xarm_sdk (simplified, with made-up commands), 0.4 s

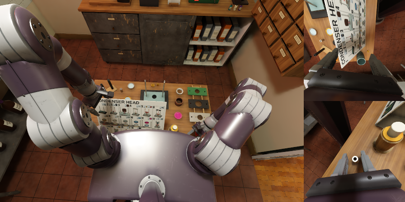R 191 -233 45, -42 56 -71, 80 61 0, 40. L 283 277 309, 1 0 -100, -96 28 -1, 94. Base. Head 3 63. Camera 5 2 929, 45 2 -89, 5 -100 0
right.set_servo_cartesian([191.3, -233.1, 44.7, 179.9, -44.4, 127.3])
right.set_gripper_position(360)
left.set_servo_cartesian([283.1, 277.0, 309.2, -179.6, -0.1, -106.4])
left.set_gripper_position(850)
base.move(0.0, 0.0, 0.0)
head.move(2.9, 63.0)

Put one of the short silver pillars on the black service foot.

right.set_servo_cartesian([191.6, -232.8, 28.7, 179.4, -44.2, 127.7])
left.set_servo_cartesian([283.2, 277.1, 309.1, -179.6, -0.1, -106.4])
head.move(2.9, 62.9)
